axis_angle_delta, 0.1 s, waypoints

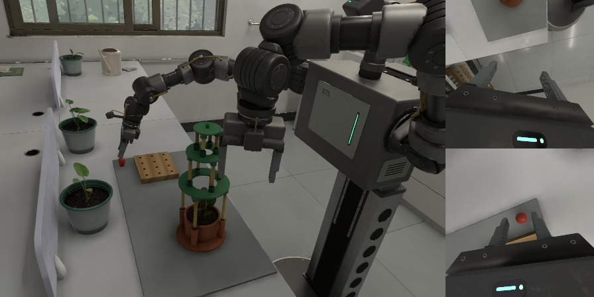R 701 -522 80, 34 -5 -94, -16 -99 -1, 48. L 531 200 413, 0 0 -100, -90 43 0, 90. Base. Camera 814 666 773, -38 -78 -49, -92 39 8

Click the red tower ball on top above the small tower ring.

right position: 0.2 0.0 -2.4
left position: 0.0 0.0 0.0
base: 0.1 0.0 0.0
